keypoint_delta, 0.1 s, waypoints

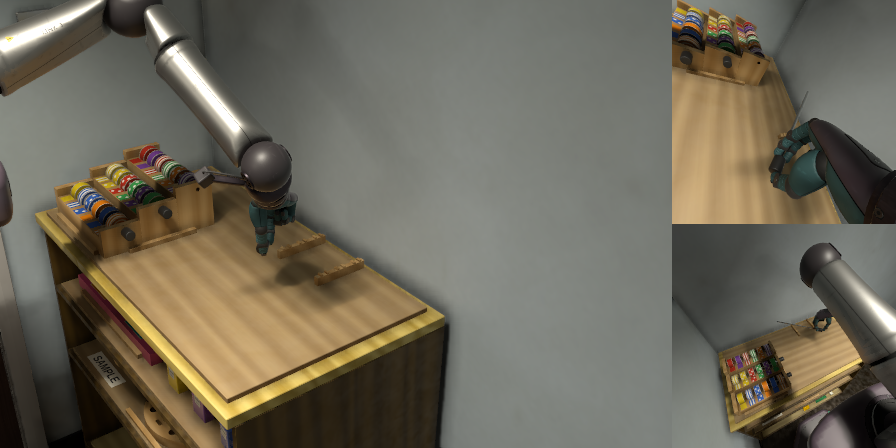R -125 671 1220, -4 100 7, 2 -6 100, 20, tips 15 25 125, 25 61 126, 6 59 126, -10 42 56, -21 39 54. Base. Camera 784, 0 46 89, 100 0 0

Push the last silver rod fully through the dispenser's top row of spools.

R521500508512498510494501476t502517496i498491497m500493497r500500499l501500500 B500499500
